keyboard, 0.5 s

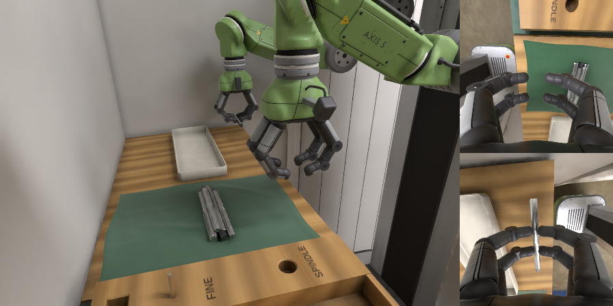R 8 265 842, 0 100 0, 99 0 17, 5, tips 18 -12 130, 18 9 130, -18 10 130, -18 -11 130. L 87 218 414, 0 100 0, -98 0 -22, 22, tips 18 19 131, 18 -19 130, -18 -19 130, -18 19 130. Base. Camera 314, -2 40 92, 100 5 0

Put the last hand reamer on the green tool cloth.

R> d1 w1 x5 L> d1 w1 B 26 51 0.1
